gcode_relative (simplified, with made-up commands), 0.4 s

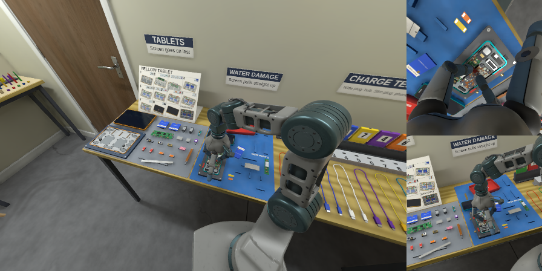R 441 89 45, -1 -1 -100, 31 95 -1, 15, tips 0 -17 157, 124 0 138, 0 17 157, -124 0 138. Base. Camera 21 162 633, 70 -2 -72, -3 -100 0

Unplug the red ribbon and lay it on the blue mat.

G91 G1 X0.3 Y0.3 Z-6.3 A0.0 B0.0 C0.0 S15.4
